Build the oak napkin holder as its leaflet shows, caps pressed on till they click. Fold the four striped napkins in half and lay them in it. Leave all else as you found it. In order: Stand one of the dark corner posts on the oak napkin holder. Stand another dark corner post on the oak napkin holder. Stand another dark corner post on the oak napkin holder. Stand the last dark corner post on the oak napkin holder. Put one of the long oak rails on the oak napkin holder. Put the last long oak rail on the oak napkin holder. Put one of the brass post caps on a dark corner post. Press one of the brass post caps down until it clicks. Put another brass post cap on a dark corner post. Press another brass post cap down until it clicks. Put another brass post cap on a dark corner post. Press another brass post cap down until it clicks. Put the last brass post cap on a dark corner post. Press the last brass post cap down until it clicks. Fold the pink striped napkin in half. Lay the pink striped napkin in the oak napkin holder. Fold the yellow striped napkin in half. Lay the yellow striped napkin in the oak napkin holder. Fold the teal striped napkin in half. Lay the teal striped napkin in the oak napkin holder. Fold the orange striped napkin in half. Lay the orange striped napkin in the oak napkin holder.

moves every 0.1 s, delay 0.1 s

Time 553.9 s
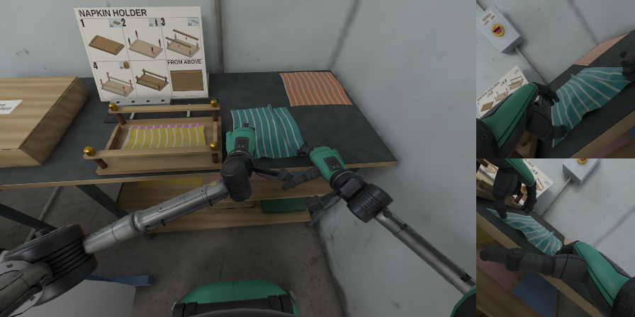C553 R552619334488586549479450584069t617498555i521581626m504583626r490540566l478539560e608581219 L507610345504585552493552415050t514485624i524421625m507420625r490460566l479461560e426589264 E496544

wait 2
R501502499 L501503498
R501502497 L501503497
R502502496 L501503496
R502502495 L501503495
R503502494 L501503494
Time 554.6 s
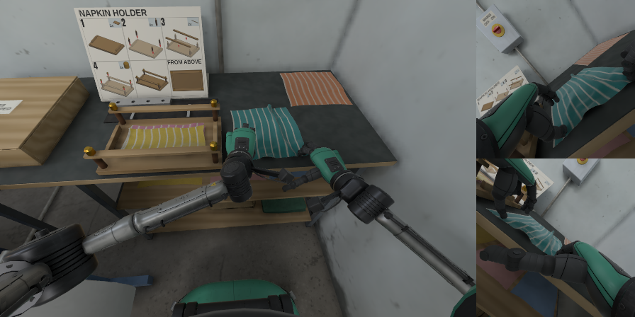C553 R552619333488586549479450584069t617498555i521581626m504583626r490540566l478539560e608581218 L507610345504585552493552415050t515486624i524421625m507420625r490460566l479461560e425590264 E496544

R503502493 L501503493
R503502493 L501503492
R503502493i500496500 L501503492
R503502493i500494500 L501504493e498499499
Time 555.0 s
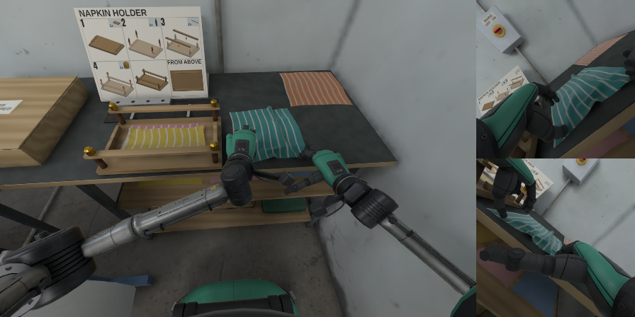C553 R553619331488586549479450584069t617498555i521580625m504583626r490540566l478539560e609580215 L507610343504585552493552415051t516486625i524421625m507420625r490460566l479461560e425590263 E496544

R503502492i500492499 L500504493
R503502492i501491499 L500503493t500511500
R503502493 L500503493
R502503494i500491499 L501503493t499511500
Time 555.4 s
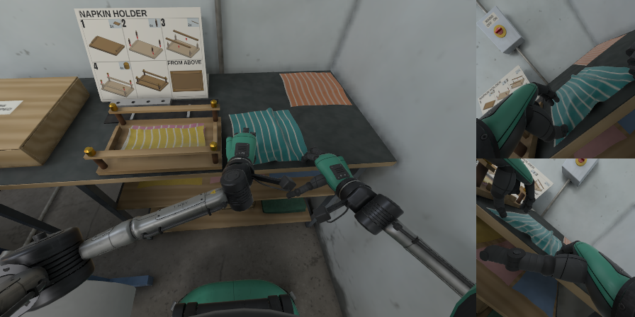C553 R554619328488586549479449584067t617498555i521578625m504582626r490540566l478539560e609579212 L507610340504585552494552415050t517486624i524421625m507420625r490460566l479461560e424590263 E496544

R502503494 L501503494
R502503495i498492499 L500503495t498511500
R502503496499500500500
Ri498492499
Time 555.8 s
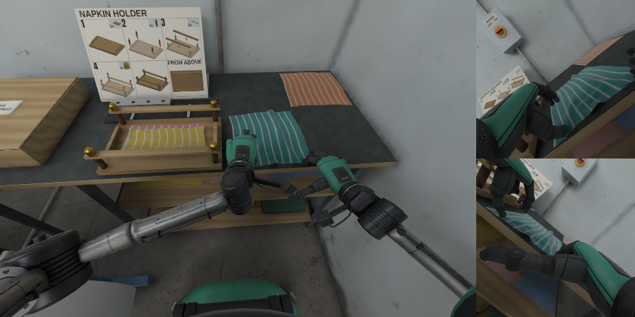C553 R555619326488586549480449584067t617498555i521578625m504581626r490540566l478539560e609578210 L508610339504585552494552415050t517486624i524421625m507420625r490460566l479461560e424591262 E496544

Lt498511499
Lt497511499
Ri500492499 L500503498
Ri501492499
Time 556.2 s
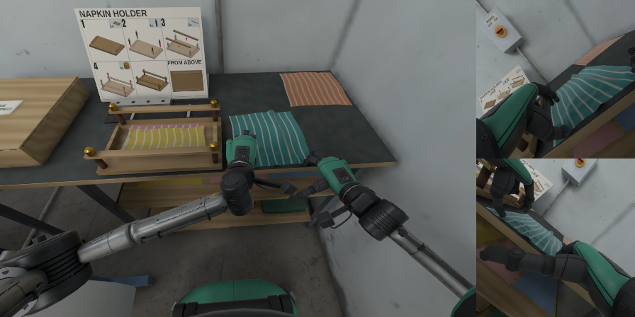C553 R555619326488586549479449584067t617498555i520578625m504581626r490540566l478539560e609578210 L508611338504585552494552415051t516486624i524421625m507420625r490460566l479461560e424591262 E496544

R501502499i501493499 L500501498t497510500
R501500499i502493499 L500500499t497509500
R500499500 L500497498
R500497500 L499495497t498506500
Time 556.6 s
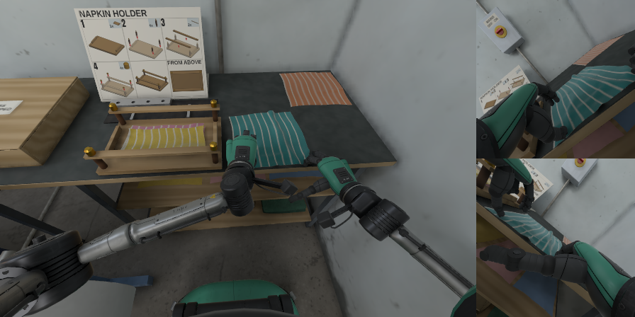C553 R555619326488586549480449584066t617498555i521577625m504580625r490540566l478539560e609577210 L508610338504585552494552415052t515488624i524421625m507420625r490460566l479461560e424591262 E496544

R500495500i500499500 L498494493501500500500
R500493501i499503500 L498495488t501497500
R500491502i499505501 L498499484502500499500t502493500
R499492504 L496505483503499500500
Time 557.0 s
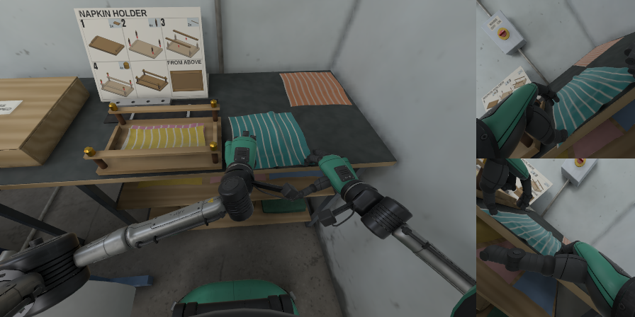C553 R555617326488587548480450584064t617498555i522575625m504578625r490540566l478539560e610576210 L507608334504585553494553415057t514492624i524421625m507420625r490460566l479461560e423591261 E496544

R498494506 L495511486507499500500t501495500
R498495508499501500500 L495514490511500499500e490503489
R499496508 L495516494512500499500e491502491
R498498506499501500500 L496514497510500499500
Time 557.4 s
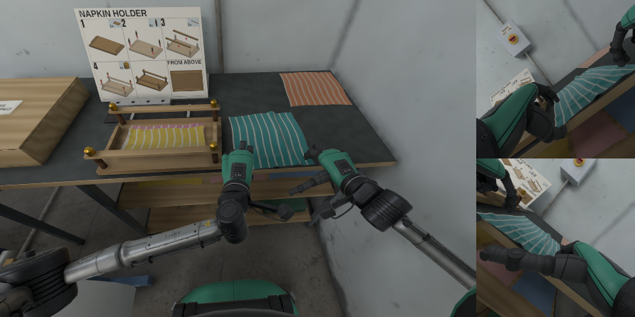C553 R555614329489587548480451585065t617498555i521577626m504578625r490540566l478539560e611576213 L505612329505578562495563422051t515486624i524421625m507420625r490460566l479461560e420592256 E496544

R499499505 L497511498507500499500
R499499503 L498507498505500500500
L499504499
hold
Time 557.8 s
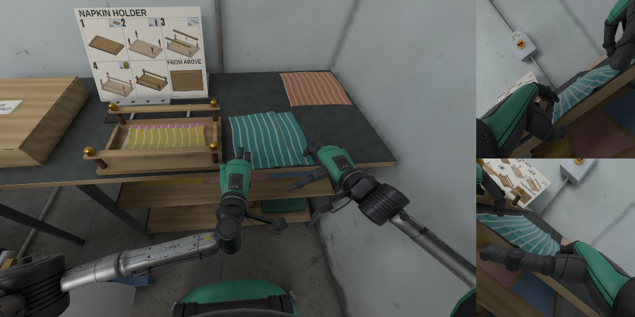C553 R554614330489587547481451585065t617498555i521577626m504578625r490540566l478539560e611577216 L504616329505572570495570429051t515486624i524421625m507420625r490460566l479461560e418593253 E496544

R500500500
hold
Rt493496516i502517500m502517500
R500500500t470490543i502523500m502519501
Rt440488558i502523499m502522501
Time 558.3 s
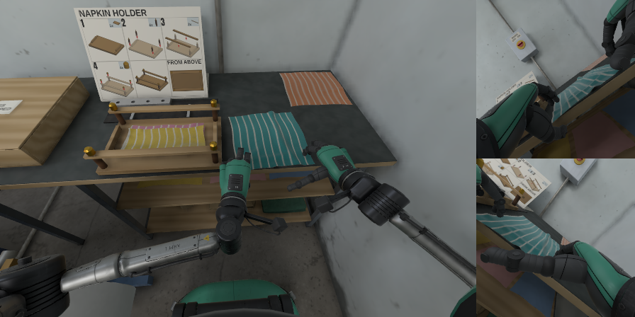C553 R554614330489587547481451585074t614496564i522586626m505586626r490540566l478539560e611577216 L504616329505572570495570429051t515486624i524421625m507420625r490460566l479461560e418593253 E496544

Rt412493551m501516500
Rt425500528i500505499m500510499
Ri500503499
hold
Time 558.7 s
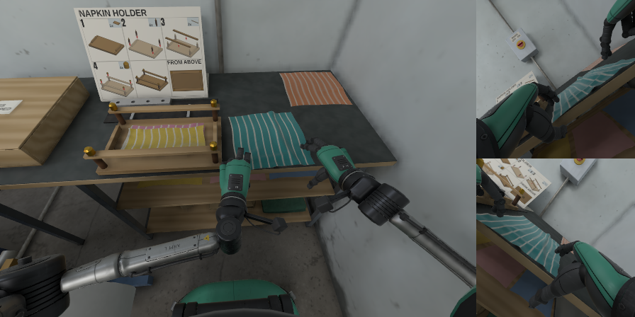C553 R554614330489587548481451585096t524486622i524604625m506606626r490540566l478539560e611577216 L504616329505572570495570429051t515486624i524421625m507420625r490460566l479461560e418593253 E496544

hold
hold
R500500501t499505502i500494501m500497500
R500500502t499511502i500488501m500491500
R499500503t499514501i500485501m500488500 L500501500
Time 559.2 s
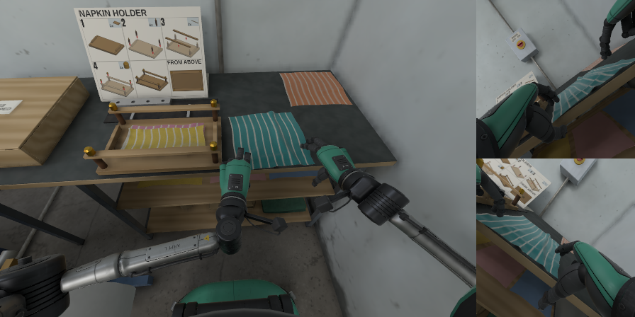C553 R554614331489587547481451585096t515490624i524602625m506605625r490540566l478539560e611577216 L504616329505572570495570429051t515486624i524421625m507420625r490460566l479461560e418593253 E496544

R499501502t500512500i500488500m500488500 L500502500
R500502502501500500500t500509500i500488500m500488500 L500503499
R501503502t500511500i500490500m500488500 L500503499501500500500
R500503502501500500500t500506500i500495500m500489500 L500503499
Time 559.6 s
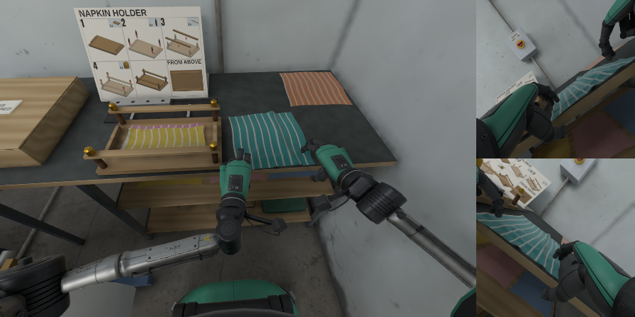C553 R554615332489587548481451585068t515505625i524585625m506590625r490540566l478539560e611578217 L504617329505572570495570429051t515486624i524421625m507420625r490460566l479461560e418593253 E496544

R500504501502500500500t500504500i500497500m500495500 L500503500
R501505501t500503500m500496500 L500504500501500500500
R501505501t500502500m500499500 L500504499
R501505502501500501500t500509499i500495499m500495499r500500498l500500498 L499504499
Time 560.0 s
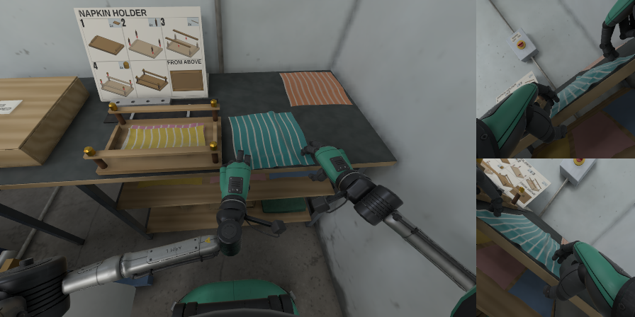C553 R554616332489586550481449584055t515511625i524581625m506581625r490540566l478539560e609579216 L504619329505571571495571430051t515486624i524421625m507420625r490460566l479461560e418594252 E496544

R500505501502500501500t500502500i500499500m500499500r500501500l501500500 L499504500501500499500
R500505501t500507500i500497500m500496500r500500499l500500499 L500504500
R501504501501500500500t500497500i500503500m500502500r500500501l500500501 L500503499
R501503502501500500500t500498500i500502500 L500503499
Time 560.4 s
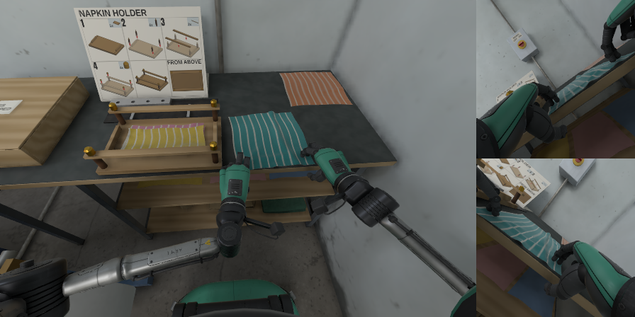C553 R554618333488585551481447583046t515517625i524578625m506578625r490540565l479539559e608581215 L504620329506570571495572430051t515486624i524421625m507420625r490460566l479461560e418594252 E496544

R500503502502500500500 L500503500
R500503501 L500503500501500500500
hold
R500502500 L500502499m500501501
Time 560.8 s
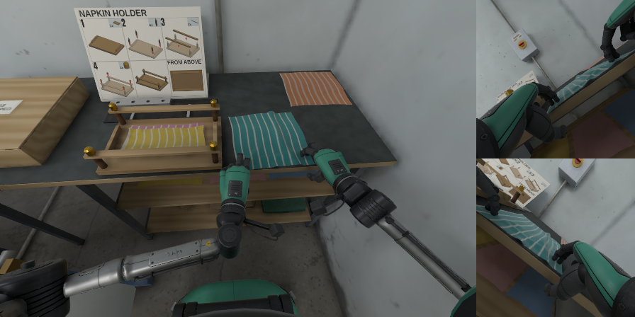C553 R555619334488584553481446582052t515514624i524580625m506581625r490540566l478539559e606583215 L504621329506569572495572431051t515486624i524420625m507420625r490460566l479461560e419594252 E496544

R500502501m501499501 L500502500
Li499502500
hold
Lm499503500
hold
Li500502500
R500503500500500501500
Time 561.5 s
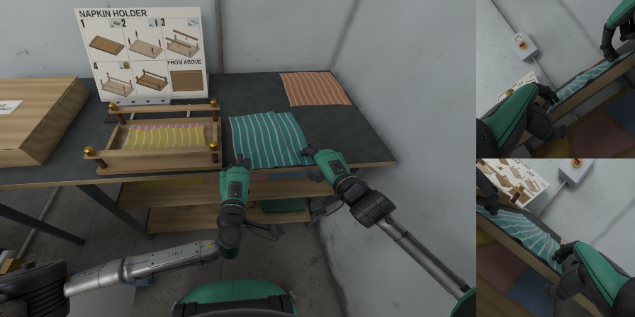C553 R555619334488584554481445581052t515514624i524581625m507580625r490540566l478539559e605583215 L504621329506569572495573431051t515486624i523420625m506419626r490460566l479461560e419594252 E496544

R500503499501500501500 L500503500500500500500m500504500
R500504498502500501500 L500504499501500500500i500503500
R500504498504500501500 L500504498502500500500
R500504496505500501500m500498500 L500504498502500500500m500505499
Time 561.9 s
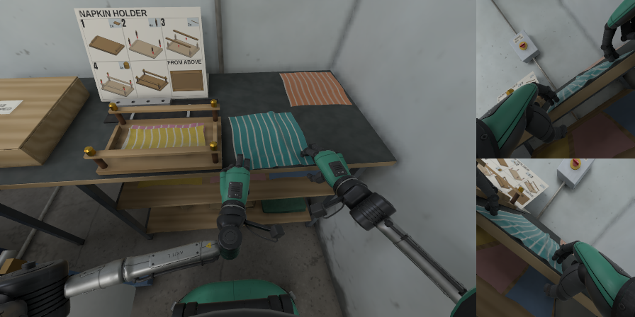C553 R555620334487582556482443580053t515514624i524581625m507582626r490540566l478539559e604584213 L504621328506568573495574432052t515486624i524420626m506419626r490460566l479461560e419595251 E496544

R500504495506500501500i500499500m500497500 L500504497502500500500
R501505494508500502500 L500504496503500500500
R501505493509500502500i500498500m500496500 L500504495504500500500m501506498
R501505492510500502500i500497500m499495499 L500504494504500500500i500505499m501507498
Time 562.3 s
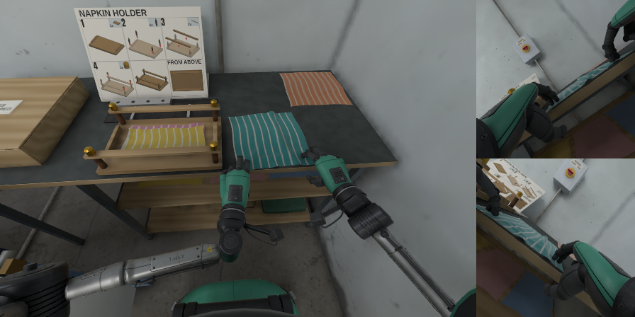C553 R555621332486576563483435574054t515514624i524582625m507583626r490540566l478539559e596588206 L504622328506564576496577436052t515486624i524419626m506418626r490460566l479461560e419595251 E496544

R501505492510500502500 L500504494504500500500
R501506493509500503500i500497500m499495499 L500504495504500500500i500506499
R502506493509500502500i500497500m500495499 L500504495504500499500m499507499
R502505494509500502500i500496500m500494499 L500504495504500499500
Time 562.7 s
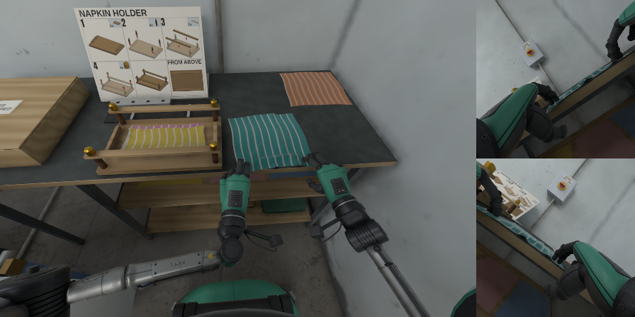C553 R555621330483566573485425564053t515514624i524582625m506582626r490540566l478539559e583592199 L504622326506559581496581441052t515486624i524419625m507419625r490460566l479461560e420595250 E496544

R501505494508500502500 L500504495504500500500m499507499
R501505495506500502500 L500504496503500500500i499506500m499508499
R501504496505500501500i500495500e481504497 L500504497502500500500
R501504497503501501500m500493499e485503498
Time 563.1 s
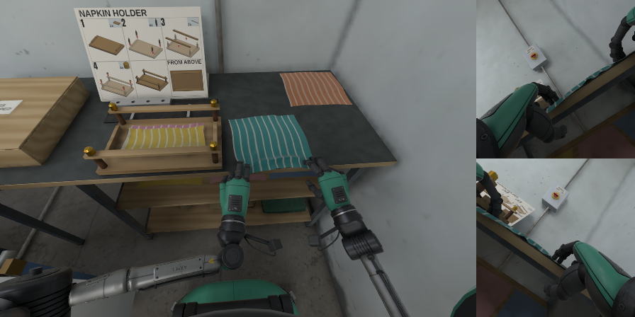C553 R555622328481556581487417555053t515514624i524582626m506582626r490540566l478539559e574594196 L504623325506554584497584446052t515486624i524420625m506419625r490460566l479461560e420596249 E496544

R501503498502501501500m500493498 L500503497500500500500
Ri499494499 Li499507499m500509498
Rm500492498
Ri499493499 Li500508499
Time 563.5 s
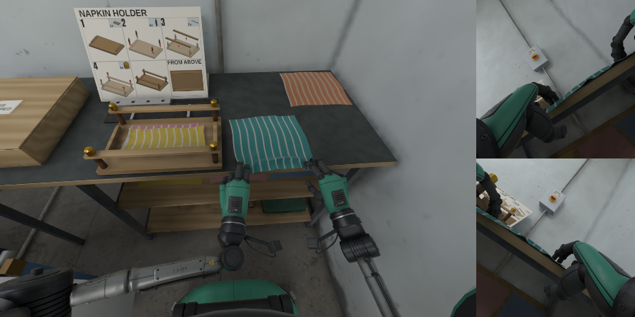C553 R555622328481552583489415551053t515514624i524582626m506582625r490540566l478539559e569595196 L504623325507552585497585448052t515486624i524419625m506419626r490460566l479461560e421596249 E496544

Lm500509498
Rt500503500i500497500m500496499 L500503498500500500500t500498500i500503500m500505499
R501501498501500500500t500505500i500499500m500499500 L500502499502500500500t500495501i500501500m500501500
R500500498504500501500i500499500m501500500 L501501501504500500500i499500500
R500499500505500501500t500504500i500499500m500499500 L501499502505500500500t500496500m500501500
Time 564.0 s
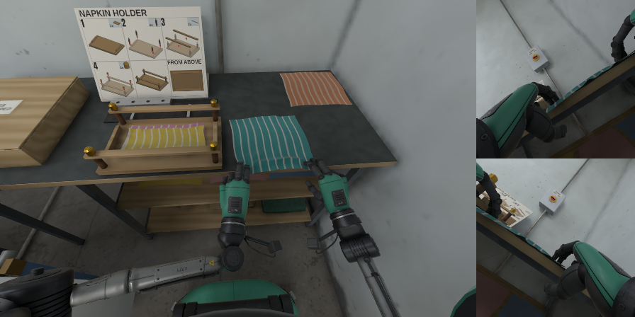C553 R555622328481552583489415551051t515516624i524582625m506582625r490540566l478539559e569595196 L504623325507551586497586449050t515484624i524419625m506419625r490460566l479461560e421596249 E496544

R500498502506500501500t500504500m500499500 L500498502505500500500t500496500
R500498503506500501500t500504500m499500500 L500498502505500500500t500496500
R499498502505500502500t500504500i500501500 L500498502505500500500t500496500i501500500
R499497502503500501500t500503500m500501500e502501504 L500498502504500499500t500496500
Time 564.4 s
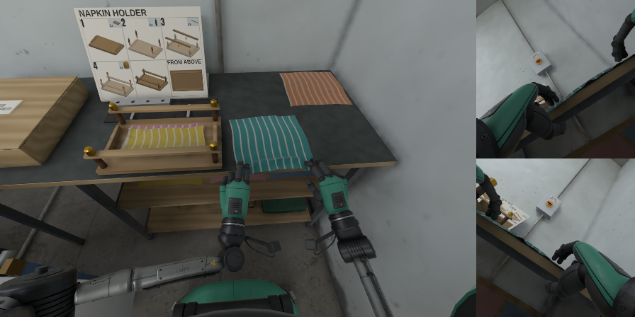C553 R555622328481545587490411544045t515520624i524581625m506581625r490540566l478539559e565597197 L504622325507545589497589455044t515479625i523420625m506420625r490460566l479461560e422596250 E496544

R500497502t500503500e507499502 L500497502t500496500
R500497502t500503500 L500496502500500500500t500496500
R500497501t500504500 L500496502t500496500
R499497501 L500497500t500496500
